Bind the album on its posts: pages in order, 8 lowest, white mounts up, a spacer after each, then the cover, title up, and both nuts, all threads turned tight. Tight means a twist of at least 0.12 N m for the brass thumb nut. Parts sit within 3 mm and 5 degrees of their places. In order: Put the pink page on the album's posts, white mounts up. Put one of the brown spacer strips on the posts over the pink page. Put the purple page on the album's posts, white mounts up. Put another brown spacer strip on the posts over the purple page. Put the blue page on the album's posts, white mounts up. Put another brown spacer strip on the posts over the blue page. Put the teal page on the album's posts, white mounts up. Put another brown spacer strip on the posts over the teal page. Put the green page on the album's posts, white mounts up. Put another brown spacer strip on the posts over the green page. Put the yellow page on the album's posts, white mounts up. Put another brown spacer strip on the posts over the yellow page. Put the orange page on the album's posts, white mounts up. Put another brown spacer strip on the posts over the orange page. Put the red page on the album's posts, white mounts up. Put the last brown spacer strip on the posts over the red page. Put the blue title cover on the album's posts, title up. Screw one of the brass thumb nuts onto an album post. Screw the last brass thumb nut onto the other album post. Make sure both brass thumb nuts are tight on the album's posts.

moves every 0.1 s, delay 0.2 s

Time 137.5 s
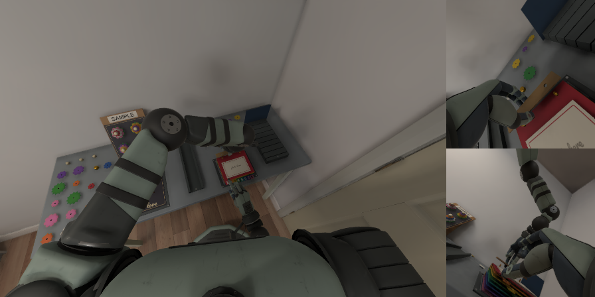C558 R505650300452536580494407537050t512503606i514578607m503553598r492533555e589634235 L504654343502599489537489408017t513477604i520448606m505447605r491466552e467563302 E494557

Rt500497499m501513499
hold
hold
L500500496501501501500t500495499
L501501494502501501500
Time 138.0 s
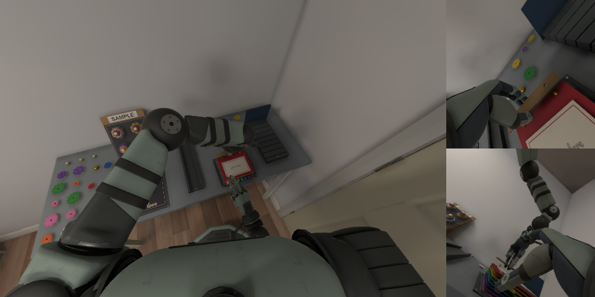C558 R505650300452536580494407537080t513490603i520589604m505589605r492533555e589634235 L504654343502599489537489408017t513477604i520448606m505447605r491466552e467563302 E494557

L502502492503501501500
L502503492502501501500
L501504495
L499504498
L499504499
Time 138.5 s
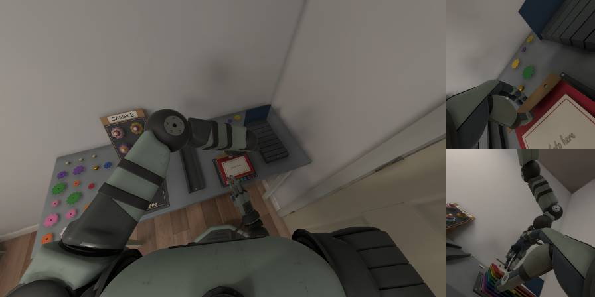C558 R505650300452536580494407537080t513489603i520589604m505590605r492533555e589634235 L505655341500600492536492407017t512477604i520448606m505447605r491466552e469563301 E494557

L499504499
L499503499
L499502499
Lm500501500
hold
